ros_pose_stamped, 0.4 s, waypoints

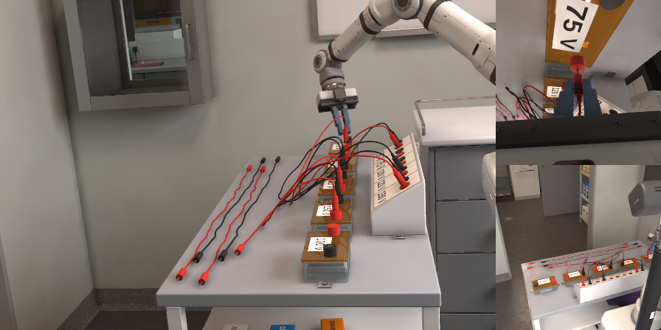R 521 -310 106, -22 54 -81, -93 -38 -1, 12. Camera 351 1624 516, 22 -94 -25, -97 -21 -9
pose: {position: {x: 0.5210, y: -0.3100, z: 0.1055}, orientation: {x: -0.790, y: 0.531, z: 0.254, w: 0.174}}
gripper: {position: 0.0115}

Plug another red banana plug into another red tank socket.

pose: {position: {x: 0.5209, y: -0.3098, z: 0.0905}, orientation: {x: -0.790, y: 0.531, z: 0.253, w: 0.174}}
gripper: {position: 0.0000}
